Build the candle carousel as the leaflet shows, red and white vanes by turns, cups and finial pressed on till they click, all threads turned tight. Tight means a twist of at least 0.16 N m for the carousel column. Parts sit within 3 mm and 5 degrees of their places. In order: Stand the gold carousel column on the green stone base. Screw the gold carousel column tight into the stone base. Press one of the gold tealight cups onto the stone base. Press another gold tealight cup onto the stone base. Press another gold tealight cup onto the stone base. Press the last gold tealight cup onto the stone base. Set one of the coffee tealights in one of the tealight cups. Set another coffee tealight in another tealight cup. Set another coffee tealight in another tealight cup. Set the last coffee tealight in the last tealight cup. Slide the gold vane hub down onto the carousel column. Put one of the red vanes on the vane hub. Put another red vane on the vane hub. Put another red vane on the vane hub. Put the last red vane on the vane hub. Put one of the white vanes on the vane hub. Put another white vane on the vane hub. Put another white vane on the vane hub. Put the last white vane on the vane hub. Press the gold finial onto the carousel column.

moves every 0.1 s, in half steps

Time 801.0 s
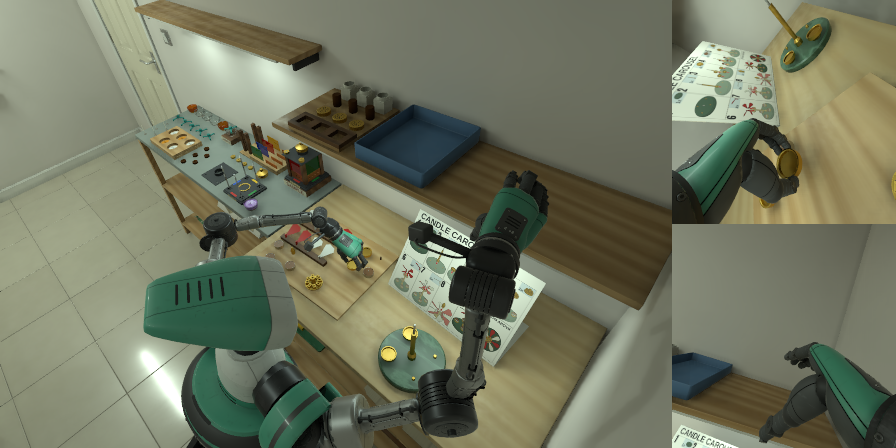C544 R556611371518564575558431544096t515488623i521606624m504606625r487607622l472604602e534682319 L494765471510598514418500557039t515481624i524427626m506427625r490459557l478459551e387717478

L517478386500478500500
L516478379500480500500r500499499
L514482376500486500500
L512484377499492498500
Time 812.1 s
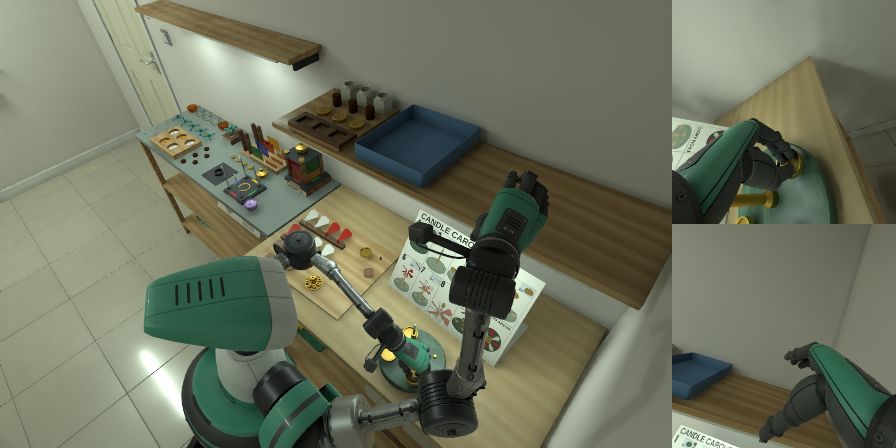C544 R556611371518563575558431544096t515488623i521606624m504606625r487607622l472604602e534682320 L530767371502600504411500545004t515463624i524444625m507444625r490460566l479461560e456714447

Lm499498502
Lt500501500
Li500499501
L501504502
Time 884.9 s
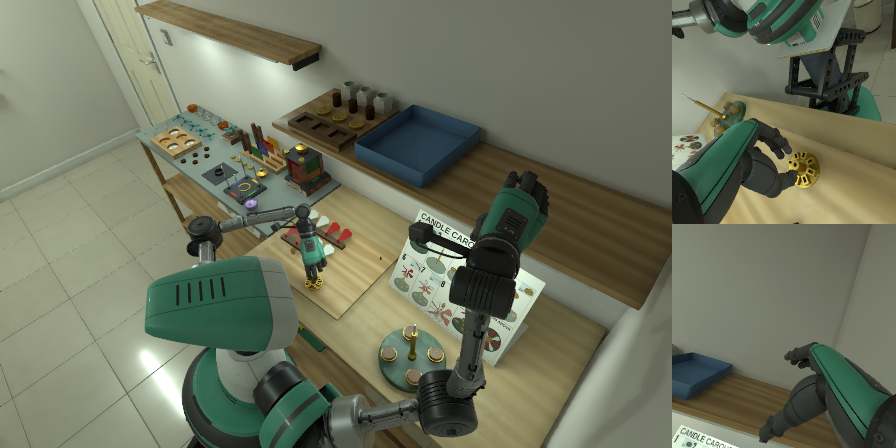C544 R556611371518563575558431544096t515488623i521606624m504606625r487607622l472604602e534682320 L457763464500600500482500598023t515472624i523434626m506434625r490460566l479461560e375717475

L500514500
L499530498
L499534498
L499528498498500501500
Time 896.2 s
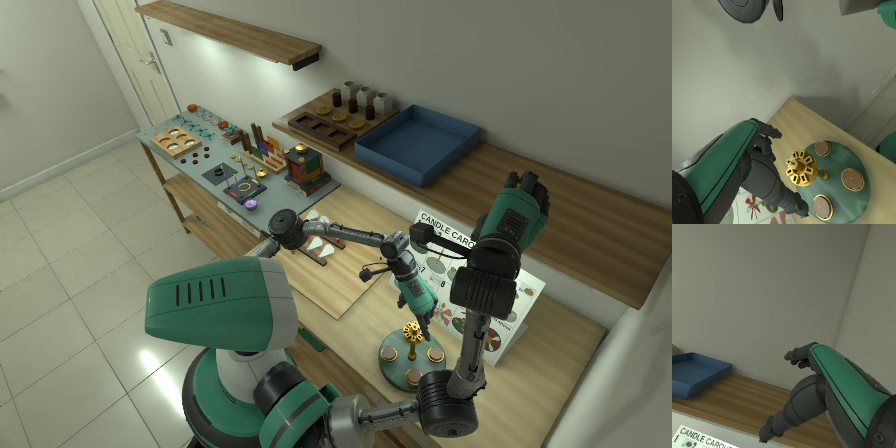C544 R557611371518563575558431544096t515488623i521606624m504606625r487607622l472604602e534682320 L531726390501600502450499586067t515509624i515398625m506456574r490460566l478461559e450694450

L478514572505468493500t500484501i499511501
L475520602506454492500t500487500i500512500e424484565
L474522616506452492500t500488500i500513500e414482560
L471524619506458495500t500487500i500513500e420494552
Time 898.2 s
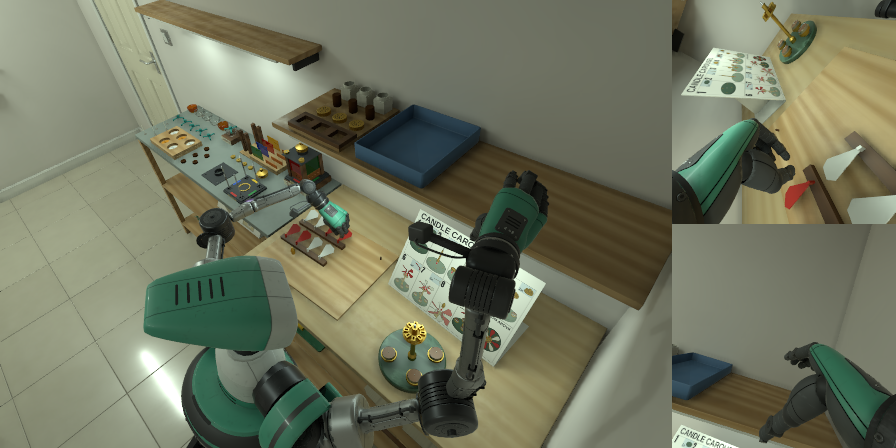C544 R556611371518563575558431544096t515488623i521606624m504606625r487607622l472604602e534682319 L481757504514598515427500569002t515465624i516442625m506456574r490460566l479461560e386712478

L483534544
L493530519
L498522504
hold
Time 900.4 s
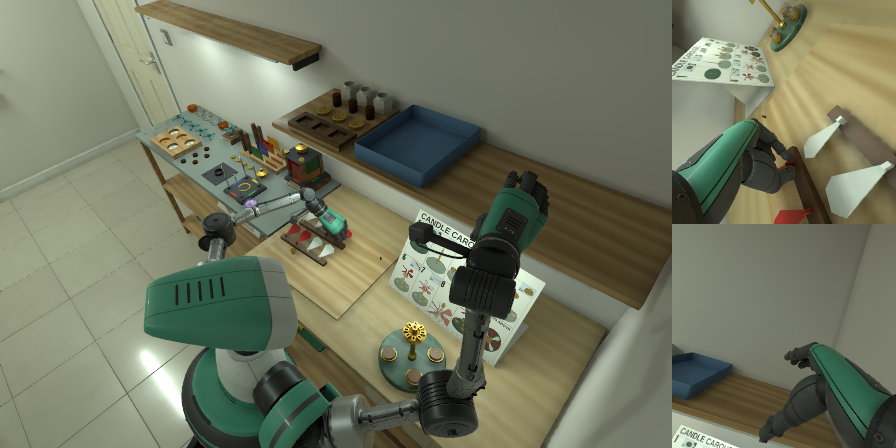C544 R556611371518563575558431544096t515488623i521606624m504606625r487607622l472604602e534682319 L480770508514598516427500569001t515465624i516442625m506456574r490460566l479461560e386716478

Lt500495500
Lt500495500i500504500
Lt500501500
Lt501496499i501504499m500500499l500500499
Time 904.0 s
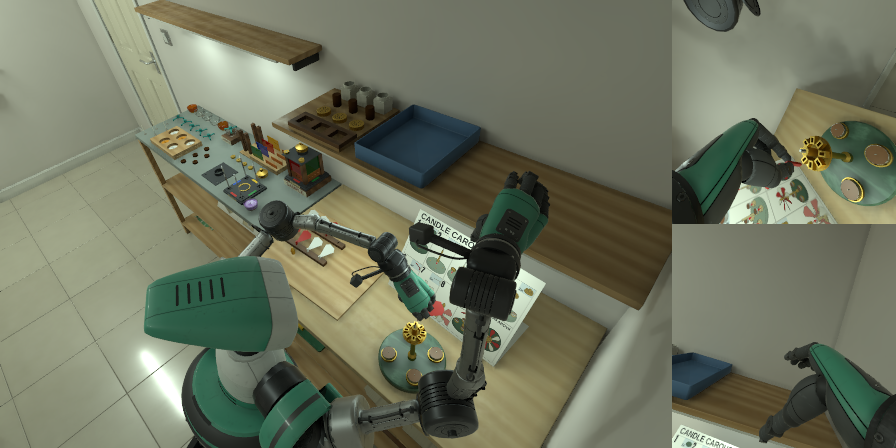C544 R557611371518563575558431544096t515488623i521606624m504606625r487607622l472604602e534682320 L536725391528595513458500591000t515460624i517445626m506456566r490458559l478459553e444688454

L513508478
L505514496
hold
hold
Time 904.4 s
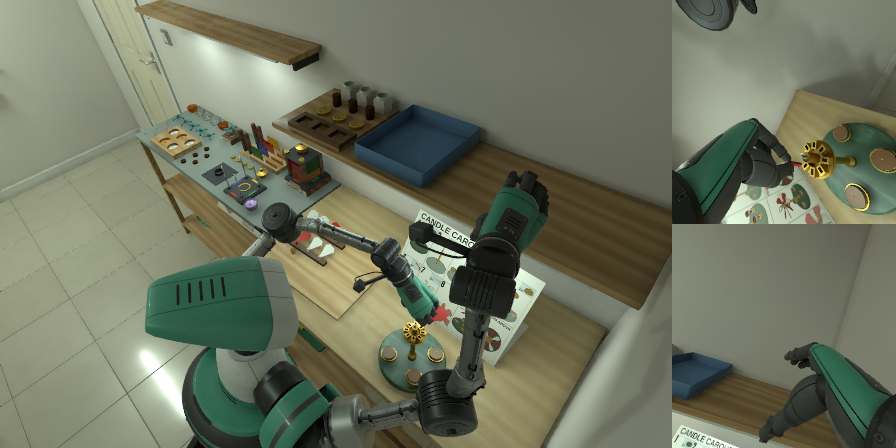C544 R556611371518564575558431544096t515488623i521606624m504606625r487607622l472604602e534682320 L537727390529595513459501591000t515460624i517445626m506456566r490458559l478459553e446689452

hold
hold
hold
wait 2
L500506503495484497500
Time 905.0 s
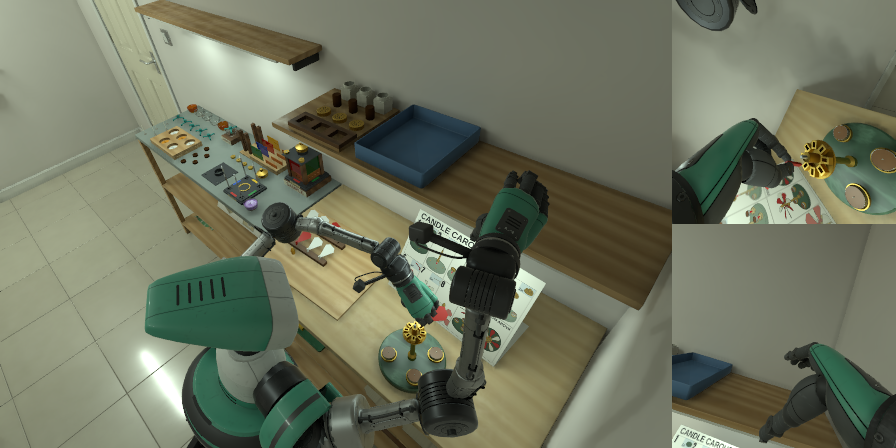C544 R556611371518564575558431544096t515488623i521606624m504606625r487607622l472604602e534682320 L537727390529595512458501591000t515460624i517445626m506456566r490458559l478459553e446689452

L498512504492472494500
L495512504493480495500
L497508503499492498500
L500506500
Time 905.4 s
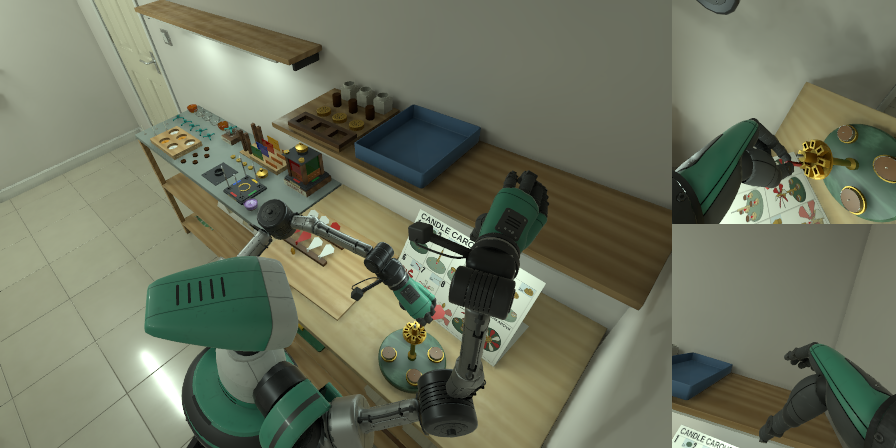C544 R556611371518563575558431544096t515488623i521606624m504606625r487607622l472604602e534682320 L537729391530594513447505584000t515460624i517445626m506456566r490458559l478459553e443687454

L500506497
L500508497
L500506500
hold
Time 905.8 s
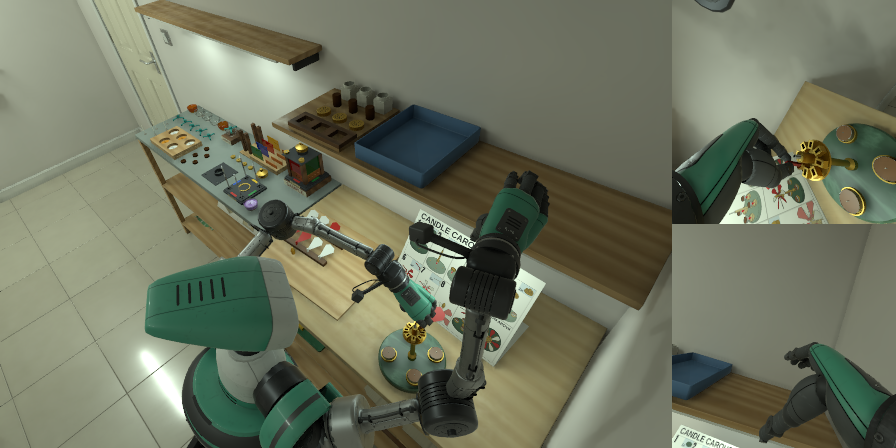C544 R556611371518563575558431544096t515488623i521606624m504606625r487607622l472604602e534682320 L537731390530594513447505584000t515460624i517445626m506456566r490458559l478459553e443687454

hold
hold
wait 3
L500504500500498503500
L502510499
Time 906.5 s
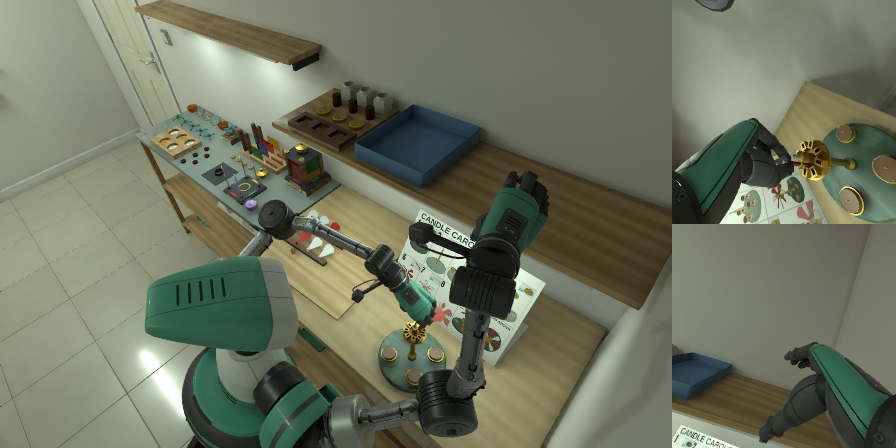C544 R556611371518563575558431544096t515488623i521606624m504606625r487607622l472604602e534682320 L537731390529595513446505584000t515460624i517445626m506456566r490458559l478459553e443687454

L502510499498498504500
L501504502498498504500
L500500500
hold
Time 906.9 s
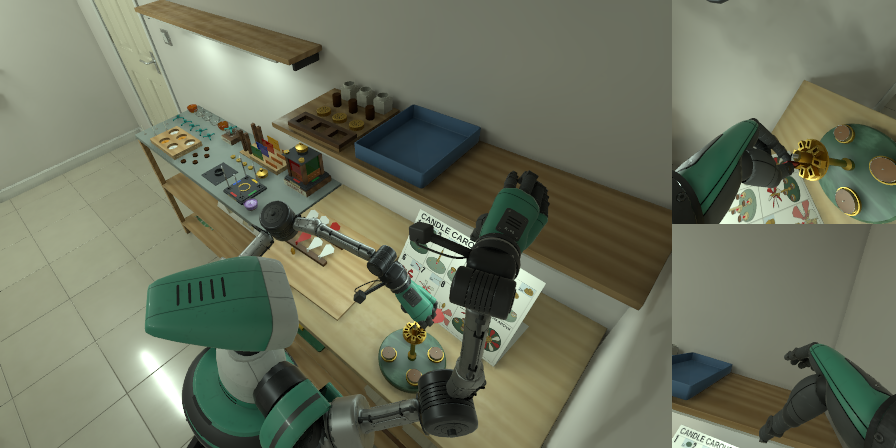C544 R557611371518564575558431544096t515488623i521606624m504606625r487607622l472604602e534682320 L537732390527595513445504584000t515460624i517446626m506456566r490458559l478459553e444688453

hold
hold
hold
hold
hold
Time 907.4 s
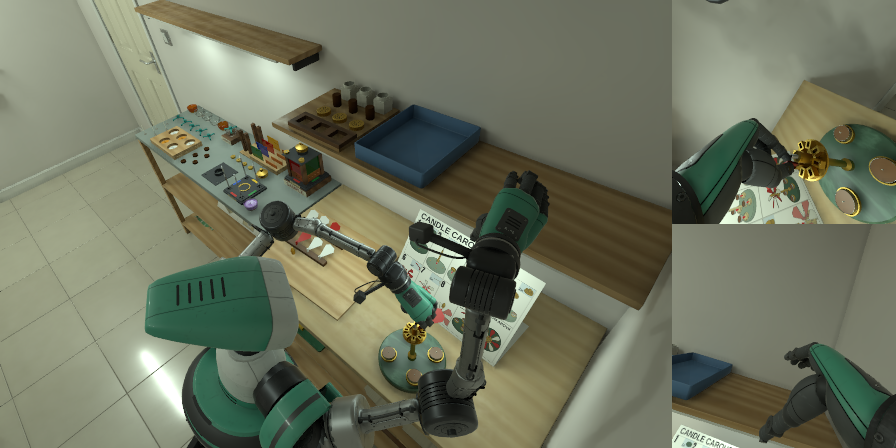C544 R556611371518563575558431544096t515488623i521606624m504606625r487607622l472604602e534682320 L537732390527595513445504584000t515460624i517446626m506456566r490458559l478459553e444688453

L501500502497500503500t500497499i500503499
L503500503494498505500t499500500i500501500
Lt500501500i500499500e502500499
Lt500502500i500498500
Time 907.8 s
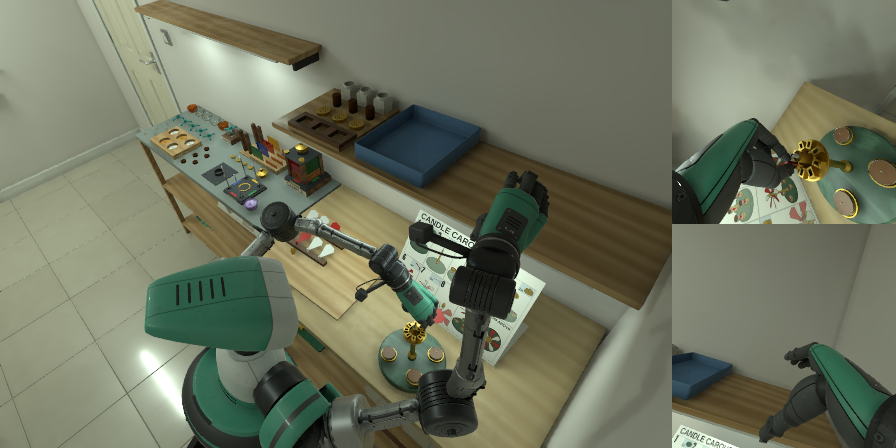C544 R556611371518564575558431544096t515488623i521606624m504606625r487607622l472604602e534682320 L538732391524596511444505583000t515462625i516445626m506456566r490458559l478459553e445689453

L501498502t501502500i500497500
L503496503t501503500i500497500
L504492502t500503500i499497500m500500501r500500501l500500501
L503488503m500500502r500502503l500502503
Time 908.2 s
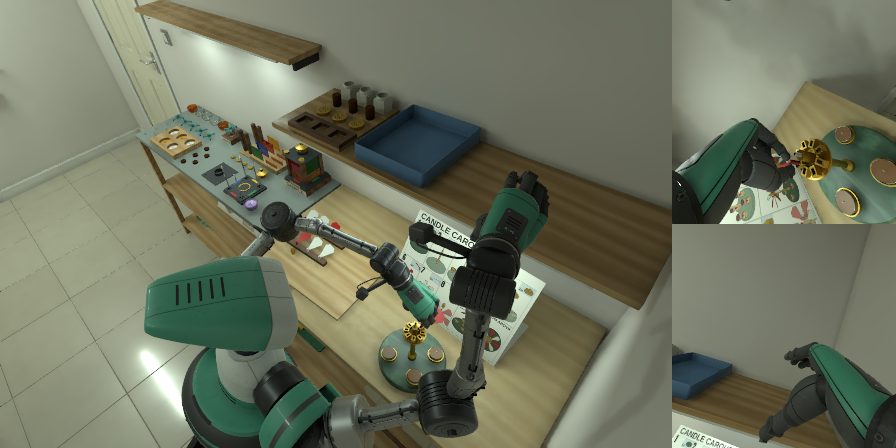C544 R557611371518563575558431544096t515488623i521606624m504606625r487607622l472604602e534682320 L538732391524596511444505583001t515465625i516441626m506456567r490458559l478459554e445689453

L498484507m500499504r500501505l500501504
L490484519m500499504r500501505l500500503
L477496550r500500504l501500502
L461508583500498500500m500500502e444510552
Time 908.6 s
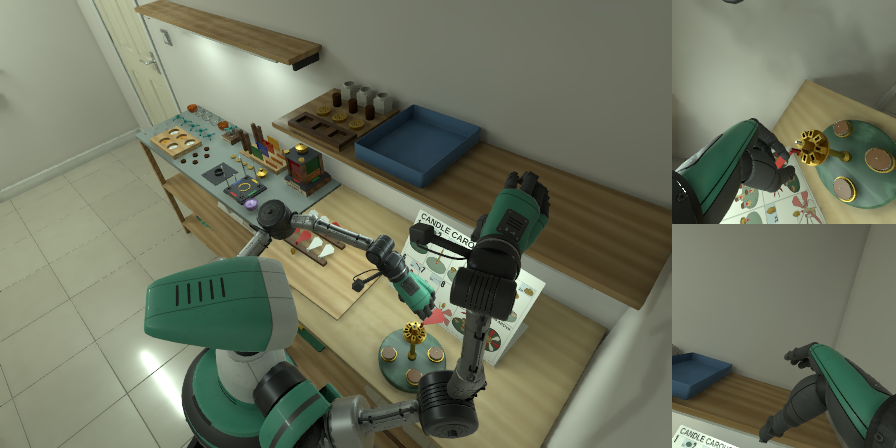C544 R557611371518563575558431544096t515488623i521606624m504606625r487607622l472604602e534682320 L535730398525596511444505583003t515465625i516441626m506455571r490460565l479460558e442689456

L449518606m500500502l500500501e427516562
L443522614500496503500l500500501e422524560
L442528615m500501501e422530553
L442530615500498503500m500501501e419536547
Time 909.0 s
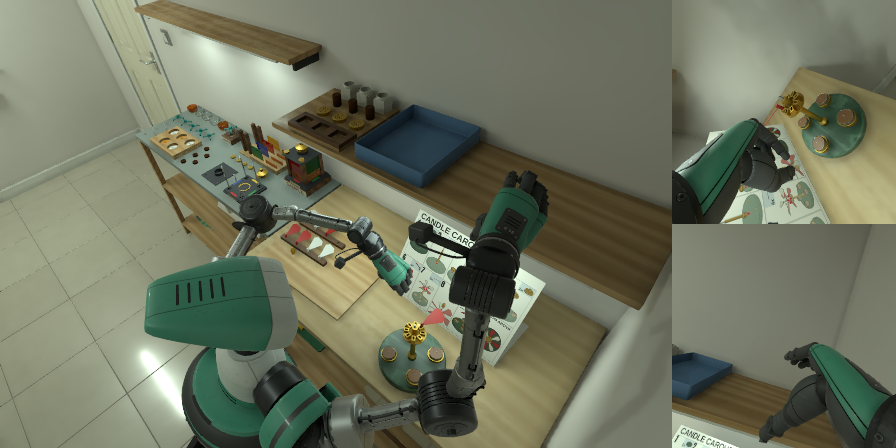C544 R556611371518563575558431544096t515488623i521606624m504606625r487607622l472604602e534682320 L523735423524596511442505582003t515465625i516441626m506456573r490459566l478460559e425694469

L440530614500496503500l500501501e420534539
L439532615501496504500m500501501e420530530
L438532614501496504500m500500501e422530523
L439532612e425532518
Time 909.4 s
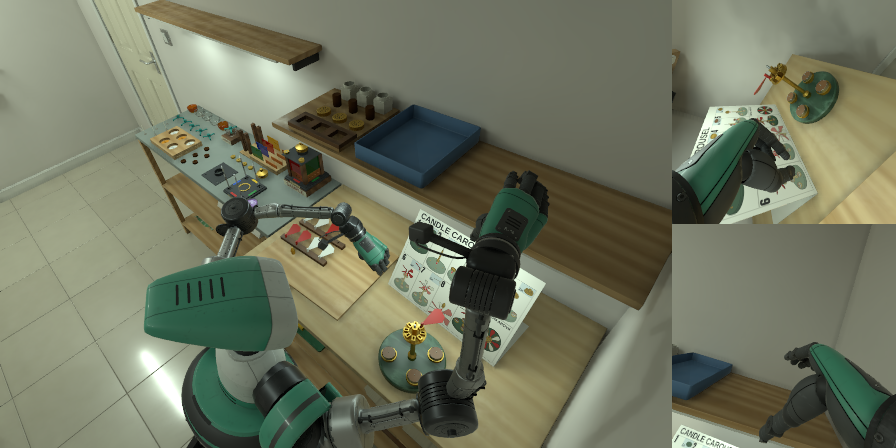C544 R556611371518563575558431544096t515488623i521606624m504606625r487607622l472604602e534682320 L510742447522597512440504580002t515465625i516441626m506456574r490459566l478461560e408701476

L438532611501496504500e433528511
L436532612501494504500e434526507
L435530611500492503500e439522503
L434532609501492504500e443520499
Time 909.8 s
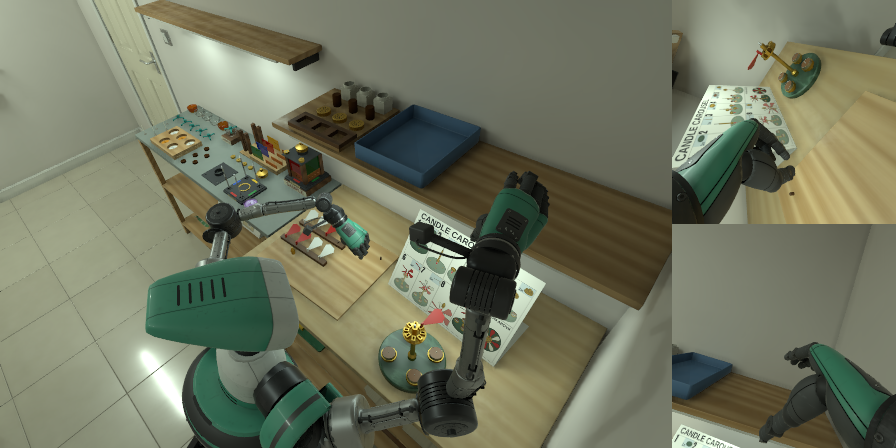C544 R557611371518564575558432544096t515488623i521606624m504606625r487607622l472604602e534682320 L496749471520597512436503577002t515465625i516441626m506456574r490459566l478461560e393707478

L435526611501492504500e455514497
L435528611501490504500e462514496
L432530610500490503500e468512497
L435526611501492502500
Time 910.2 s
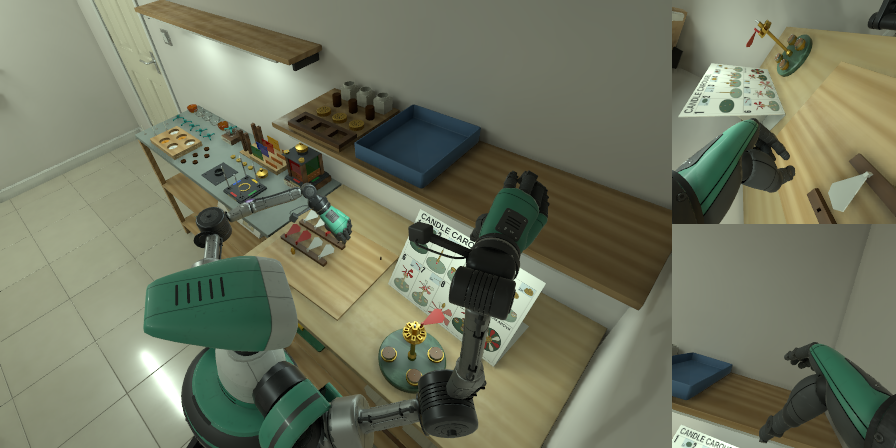C544 R556611371518563575558431544096t515488623i521606624m504606625r487607622l472604602e534682319 L482755495517598514431502573002t515465625i516441626m506456574r490459566l478461560e384710477

L437528606501492502500
L440526598500492503500
L451522580501494504500
L467518559503496503500
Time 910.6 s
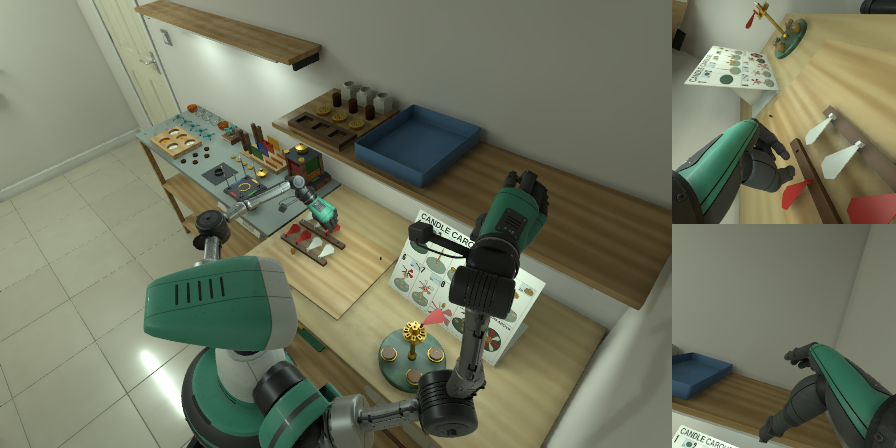C544 R556611371518563575558431544096t515488623i521606624m504606625r487607622l472604602e534682319 L471760515515598515428501569002t515466625i516441626m506456574r490459566l478461560e382713477

L482520531501496502500
L494522511
L500514500
hold
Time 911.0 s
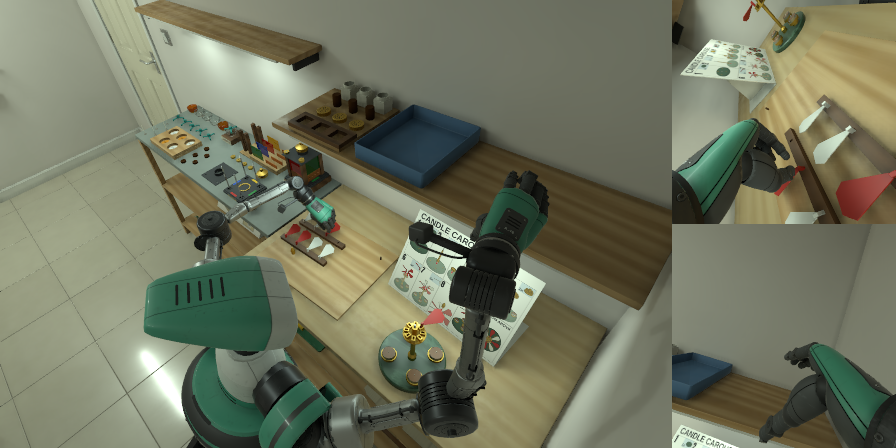C544 R556611371518564575558431544096t515488623i521606624m504606625r487607622l472604602e534682319 L469764517514598515427500568002t515466625i516441626m506456574r490459566l478461560e383714477

hold
hold
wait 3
L497514503
L494526505500502500500
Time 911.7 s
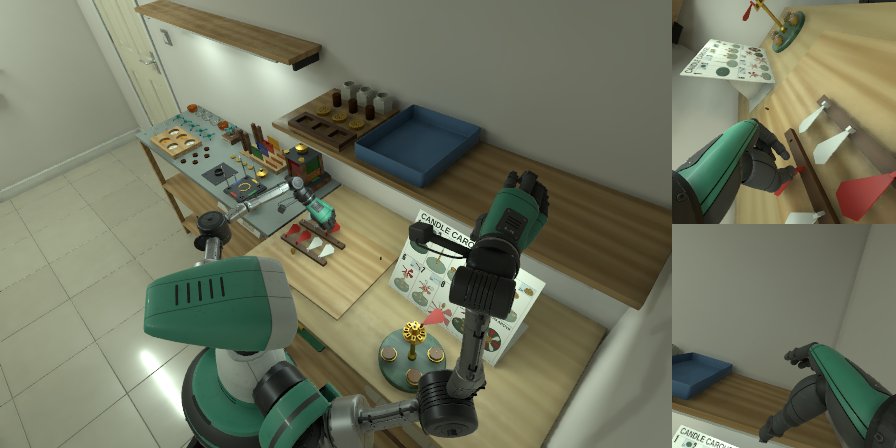C544 R556611371518563575558431544096t515488623i521606624m504606625r487607622l472604602e534682319 L469765517514598515427500568002t515466625i516441626m506456574r490459566l478461560e383714477

L493530504
L495524504500502500500e499500498
L497514503
hold
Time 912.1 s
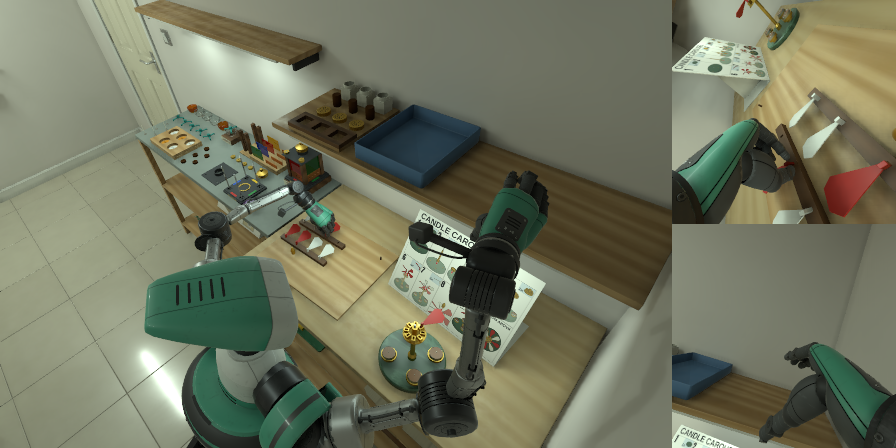C544 R556611371518564575558431544096t515488623i521606624m504606625r487607622l472604602e534682320 L468770518514598515428500569002t515466625i516441626m506456574r490459566l478461560e383715477

hold
hold
Lt500496500i500504500
Lt500494500i501506500
Li501506500
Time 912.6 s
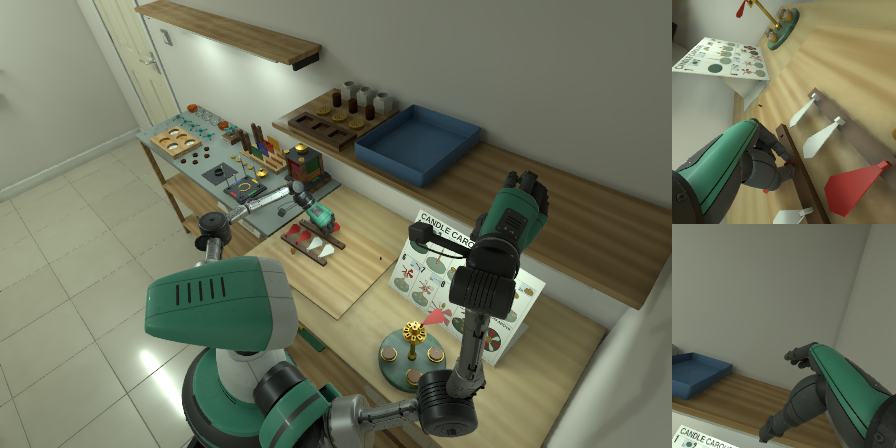C544 R556611371518563575558431544096t515488623i521606624m504606625r487607622l472604602e534682320 L468770518514598515428500569000t515463625i516443626m506456574r490459566l478461560e383715477

Lt500494500i501506500
Lt501496498i501505498m500500499
Lt501494497i501507497m500500497r500500497l501499498
Li501506497
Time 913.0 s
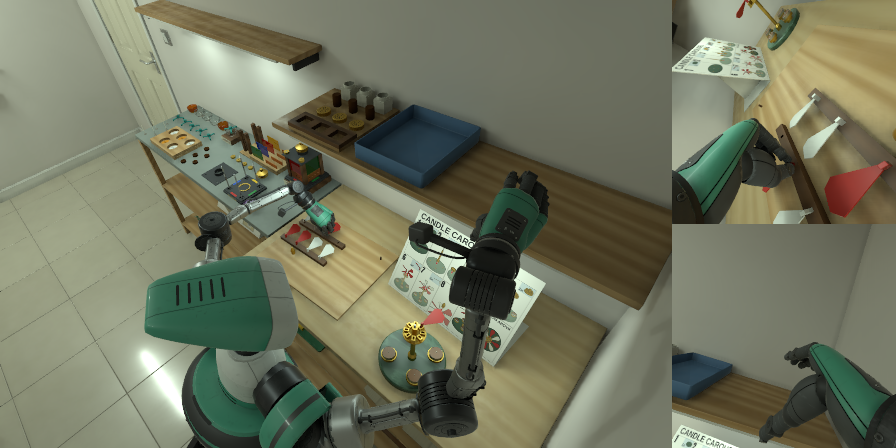C544 R556611371518563575558431544096t515488623i521606624m504606625r487607622l472604602e534682320 L468770518514598515428500569000t515462625i517447626m506456573r490459565l478461559e383715477

Li500503498m500500497r500500497l501500497
Lm500500497r500500497l500500498
Lm500500497l500500498
hold
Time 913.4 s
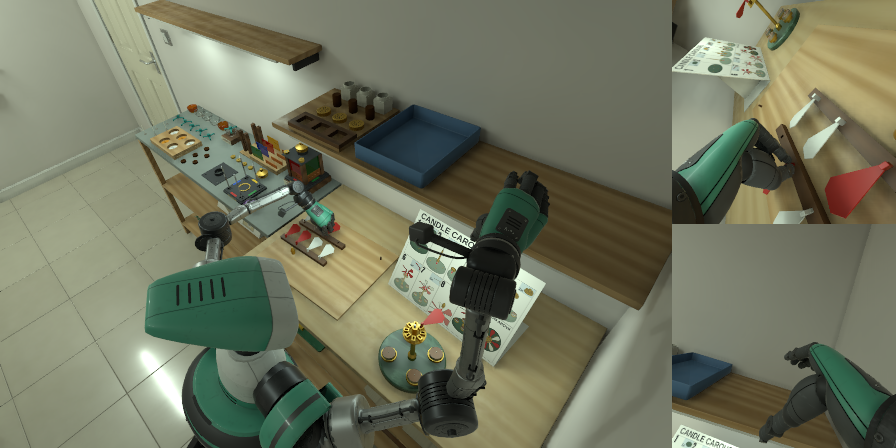C544 R556611371518563575558431544096t515488623i521606624m504606625r487607622l472604602e534682320 L468770518514598515428500569000t515463624i516448626m506456569r490459561l479460556e383715477

L497496500m500500497r500499498l500499498
L497482500
L500466497
L507458486502494499500
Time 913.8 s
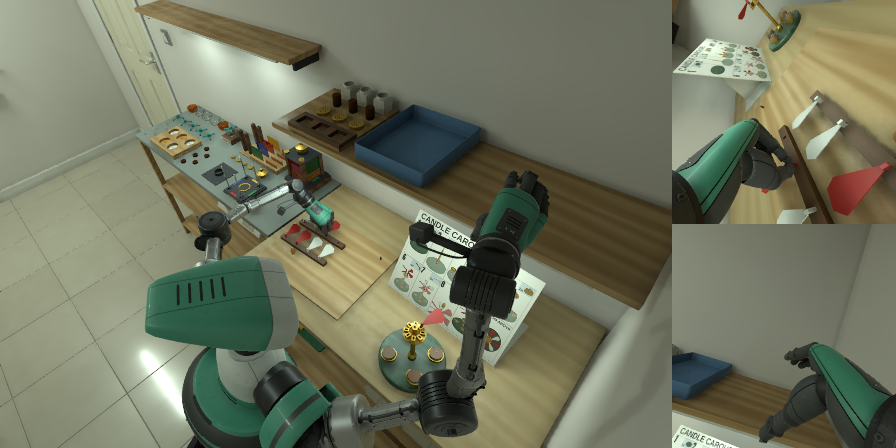C544 R557611371518564575558431544096t515488623i521606624m504606625r487607622l472604602e534682320 L468767518514598515428500569000t515463625i517448626m506456567r490459560l478459554e383714477

L515460471502486499500
L529460442500478500500
L542456415500470500500
L550456397502464499500e471482491
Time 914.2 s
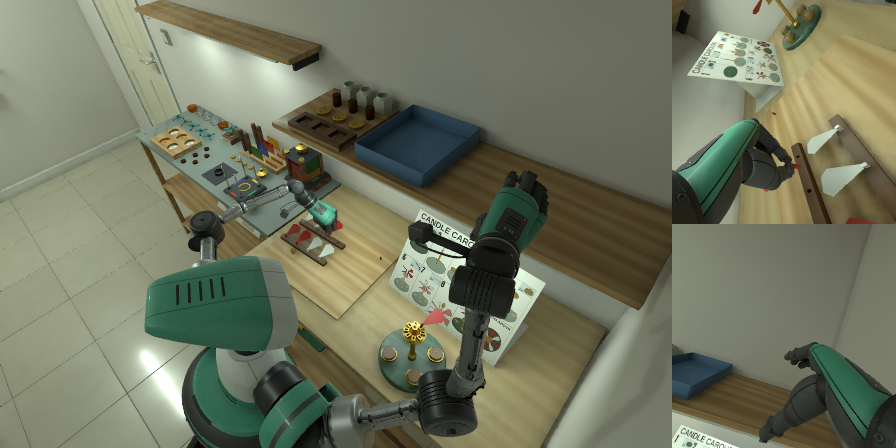C544 R556611371518564575558431544096t515488623i521606624m504606625r487607622l472604602e534682320 L474758507512598518418499557000t515463624i517448626m506456566r490459559l478459554e377712476

L554458389502460499500e481478493
L555458387500456497500
L555462387499454498500
L558462387499452498500
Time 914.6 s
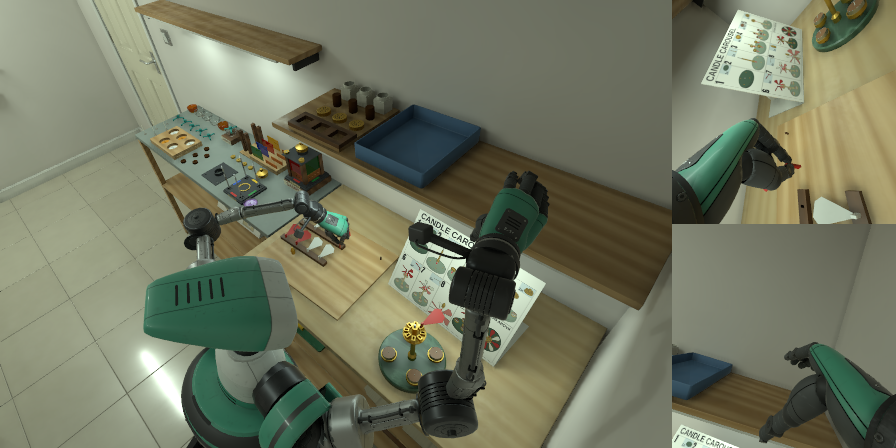C544 R556611371518563575558431544096t515488623i521606624m504606625r487607622l472604602e534682319 L485749483506597522404499529000t515463624i517448626m506456566r490459559l478459554e376708475

L558464387502452499500e562460510
L557464386502456499500e580452507
L557464386502458499500e596448500
L557466389500464500500e611448490
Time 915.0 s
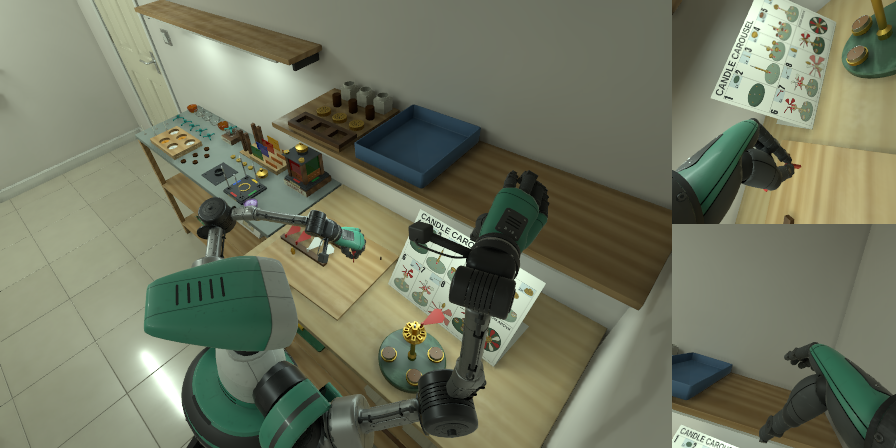C544 R556611371518563575558431544096t515488623i521606624m504606625r487607622l472604602e534682320 L497742459499597524400500497000t515463624i517448626m506456566r490459559l478459554e393698477

L557466389500468500500e619448478
L558468387500472500500e620446464
L557468386502478499500e618448449
L557468386502482499500e612454439
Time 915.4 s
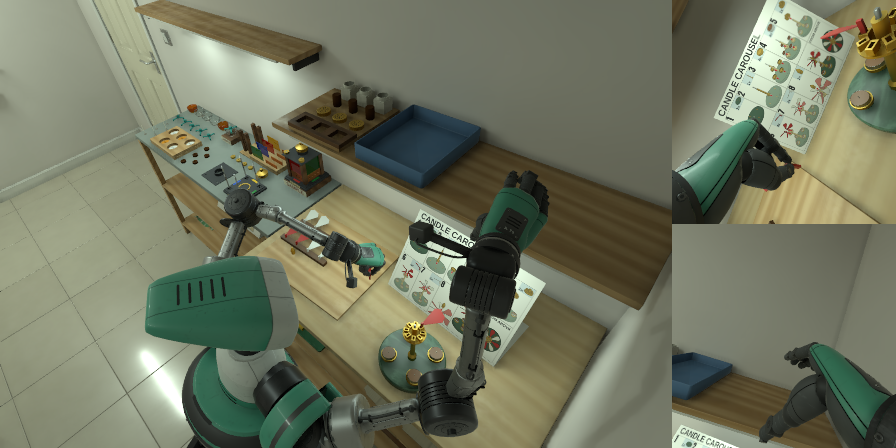C544 R557611371518564575558431544096t515488623i521606624m504606625r487607622l472604602e534682320 L509735435494597525403500477000t515463624i517448626m506456566r490459559l478459554e418687469

L555468387500484500500e608460426
L555470387500484500500e602466416
L555472387502484499500e595472405
L554474391502484499500e586478398
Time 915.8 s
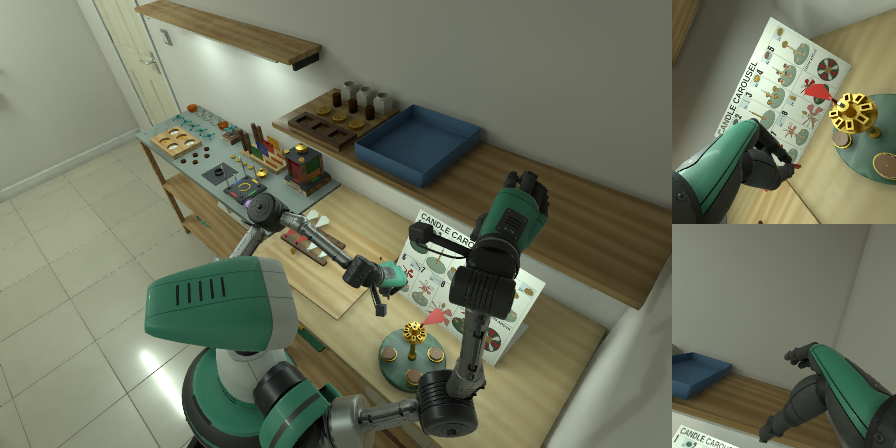C544 R556611371518564575558431544096t515488623i521606624m504606625r487607622l472604602e534682320 L521729411491597524406500465000t515463624i517448626m506456566r490459559l478459554e440679451

L550478400500482500500e573486398
L539486420500484500500
L528494444500486500500
L515508471500490500500
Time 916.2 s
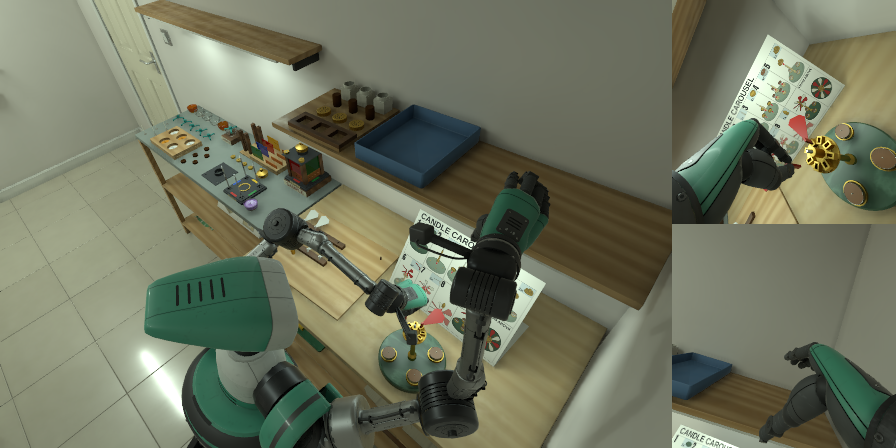C544 R557611371518563575558431544096t515488623i521606624m504606625r487607622l472604602e534682320 L529726394487596524411499454000t515463624i517448626m506456566r490459559l478459554e453678433

L505516490
L500514500
L498506501t502492498i500502499l500500499
hold
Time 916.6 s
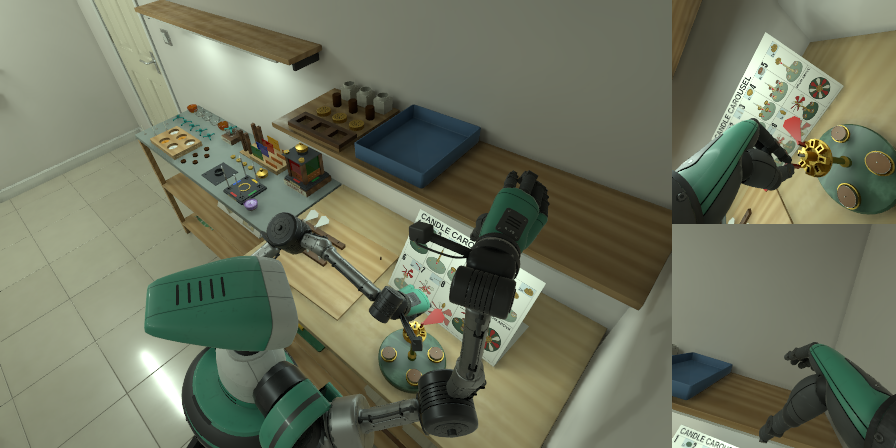C544 R556611371518564575558431544096t515488623i521606624m504606625r487607622l472604602e534682320 L530728393487596523412499452000t515463624i517448626m506456566r490459559l478459554e454679431

hold
hold
hold
hold
L497502500510496478500
